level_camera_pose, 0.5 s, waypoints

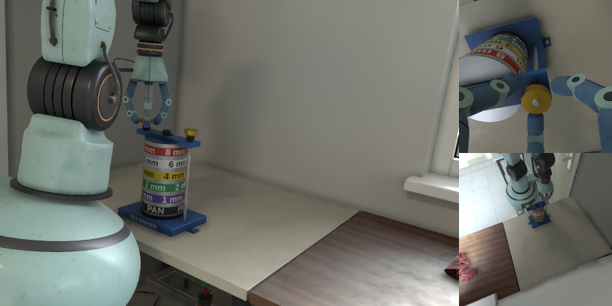R -181 185 1041, 0 100 1, -19 -1 98, 37, tips 0 -27 147, 23 13 146, -23 13 146. Base. Camera 1168, 2 23 97, 100 -10 0
R455546510500600501481499598037t500500500i500500500m500500500 B500500500

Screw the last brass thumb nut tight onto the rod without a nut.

R455546510500600500406500534037t500500499i500501500 B499500500
